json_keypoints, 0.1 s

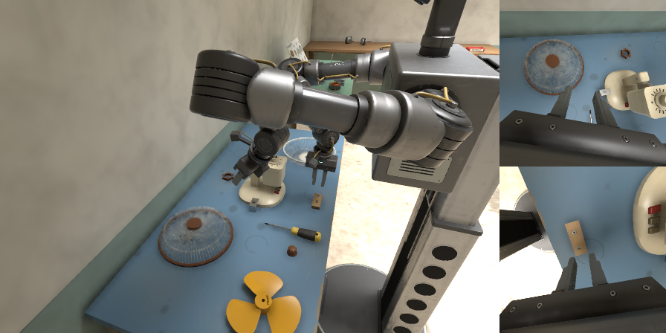R 283 -95 82, 1 2 -100, 100 -2 1, 24. L 495 167 234, 52 -17 -84, -31 -95 0, 40. Base. Camera 206 800 728, 32 -78 -55, -93 -36 -3
{"right": {"points": [281.7, -97.3, 202.4, 261.4, -95.1, 82.2, 305.0, -95.8, 82.7]}, "left": {"points": [432.4, 187.4, 334.8, 485.6, 138.6, 234.4, 504.3, 195.3, 234.5]}, "base": [0.0, 0.0, 0.000]}

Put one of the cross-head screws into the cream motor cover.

{"right": {"points": [276.9, -90.8, 176.9, 254.9, -90.8, 56.9, 298.4, -90.0, 56.9]}, "left": {"points": [432.6, 187.2, 334.9, 485.8, 138.4, 234.4, 504.5, 195.1, 234.6]}, "base": [0.1, 0.0, 0.000]}
